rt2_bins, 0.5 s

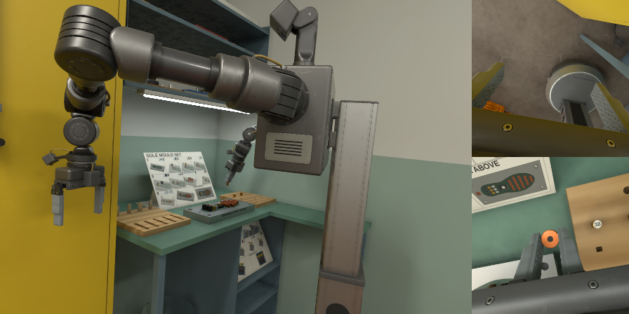R 492 -626 132, 39 -12 -91, -29 -96 1, 21. L 519 362 170, 0 0 -100, 0 -100 0, 110. Base. Camera -79 934 409, 32 -94 -9, -94 -33 8

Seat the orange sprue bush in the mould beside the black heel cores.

0 124 218 128 128 128 128 255 128 128 128 128 128 128 0 128 128 128
